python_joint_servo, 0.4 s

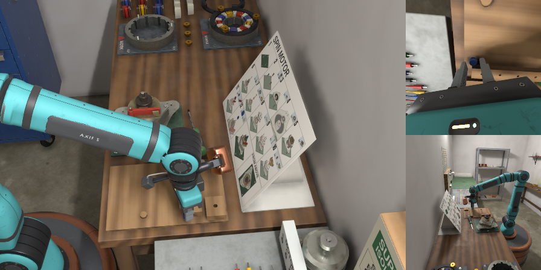R joints 29 -9 122 0 67 -24, 482 -232 836, 0 0 -100, 9 100 0, 29. Camera 233 -841 1801, 30 62 -73, 89 -46 -1
arm.servo_j([0.503, -0.149, 2.124, -0.002, 1.165, -0.416])
arm.gripper.move(0.029)

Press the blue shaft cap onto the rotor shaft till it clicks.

arm.servo_j([0.502, -0.140, 2.143, -0.002, 1.136, -0.416])
